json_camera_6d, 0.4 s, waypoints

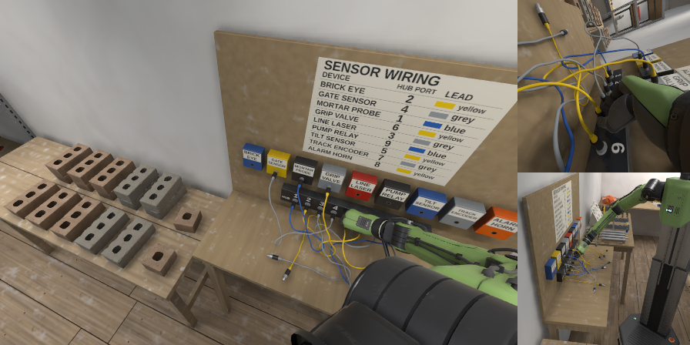R 319 179 856, 9 13 99, -92 -36 13, 2, tips 14 36 123, 16 61 125, 7 45 62, -11 44 56. Base. Head -34 46. Camera 1675, 0 -70 -72
{"arm": {"position": [0.319, 0.179, 0.856], "rotation": [-0.376, 0.923, -0.085, -0.922, -0.363, 0.135], "gripper": 0.002, "thumb": [0.014, 0.036, 0.123], "index": [0.016, 0.061, 0.125], "middle": [0.007, 0.045, 0.062], "ring": [-0.011, 0.044, 0.056]}, "base": [0.000, 0.000, 0.000], "head": [-0.599, 0.800]}

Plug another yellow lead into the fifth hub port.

{"arm": {"position": [0.321, 0.176, 0.858], "rotation": [-0.383, 0.921, -0.078, -0.920, -0.371, 0.128], "gripper": 0.000, "thumb": [0.019, 0.068, 0.107], "index": [0.023, 0.027, 0.108], "middle": [0.007, 0.045, 0.063], "ring": [-0.010, 0.044, 0.056]}, "base": [0.000, 0.000, 0.000], "head": [-0.599, 0.800]}
